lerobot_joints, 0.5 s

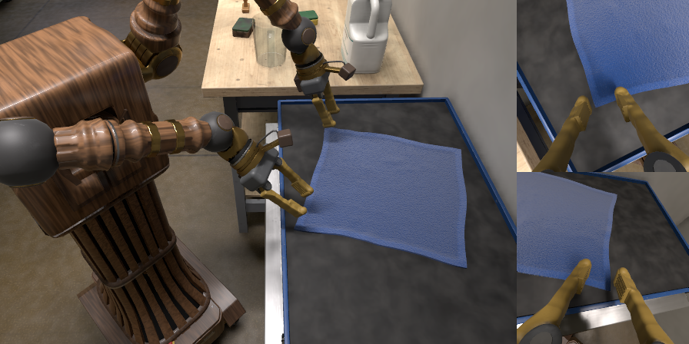R joints 116 -17 65 81 62 51 -88, 516 226 1027, 70 35 -62, 44 -90 0, 35. L joints 159 4 -37 124 49 -17 -52, 394 468 1026, 36 19 -91, 47 -88 0, 36. Torso joints 384. Camera 804 -142 1613, -50 45 -74, 70 72 -3
{"right_j1.pos": 115.7, "right_j2.pos": -16.5, "right_j3.pos": 65.4, "right_j4.pos": 80.5, "right_j5.pos": 62.2, "right_j6.pos": 50.9, "right_j7.pos": -87.8, "right_grip.pos": 35, "left_j1.pos": 158.8, "left_j2.pos": 4.4, "left_j3.pos": -37.1, "left_j4.pos": 124.2, "left_j5.pos": 49.4, "left_j6.pos": -16.5, "left_j7.pos": -51.6, "left_grip.pos": 36, "t1.pos": 384.4}

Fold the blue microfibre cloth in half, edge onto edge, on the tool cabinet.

{"right_j1.pos": 114.1, "right_j2.pos": -17.5, "right_j3.pos": 63.0, "right_j4.pos": 84.3, "right_j5.pos": 57.0, "right_j6.pos": 53.6, "right_j7.pos": -79.8, "right_grip.pos": 35, "left_j1.pos": 158.3, "left_j2.pos": 11.3, "left_j3.pos": -33.2, "left_j4.pos": 125.4, "left_j5.pos": 49.3, "left_j6.pos": -9.0, "left_j7.pos": -55.3, "left_grip.pos": 36, "t1.pos": 384.3}
